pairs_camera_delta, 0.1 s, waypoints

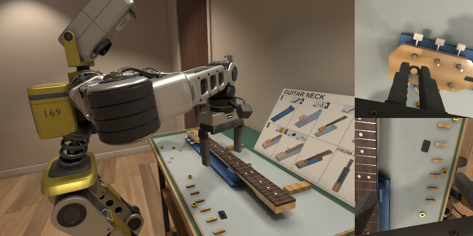R 121 96 538, 7 97 25, -82 20 -54, 110. L 108 10 1032, 7 96 26, 29 23 -93, 15. Base. Camera 402, -8 -96 -26

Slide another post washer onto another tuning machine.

R: position x=+0 y=+0 z=+0 rotation rx=+0.0 ry=+0.3 rz=+0.0 | L: position x=+2 y=+17 z=+5 rotation rx=-0.1 ry=-0.1 rz=+0.3 grip=-15 | base forward=+0 left=+0 turn_left=+0.0
